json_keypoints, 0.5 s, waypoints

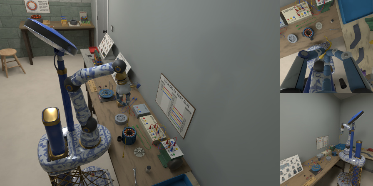R 271 -126 578, 18 -13 -98, -75 -66 -5, 3, tips 0 -13 146, 6 5 143, -5 6 144. Base. Camera -62 -924 1302, 37 71 -59, 92 -39 11
{"arm": {"points": [250.2, -109.5, 694.7, 280.1, -117.8, 578.2, 262.5, -133.2, 577.1], "thumb": [0.0, -13.2, 145.8], "index": [5.5, 5.5, 143.1], "middle": [-5.2, 6.2, 143.5]}, "base": [0.0, 0.0, 0.000]}

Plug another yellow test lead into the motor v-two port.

{"arm": {"points": [239.4, -112.0, 673.2, 268.7, -121.1, 556.7, 252.0, -135.8, 555.8], "thumb": [0.0, 3.8, 136.8], "index": [-9.5, -5.5, 133.1], "middle": [9.8, -5.8, 132.5]}, "base": [0.0, -0.1, 0.000]}
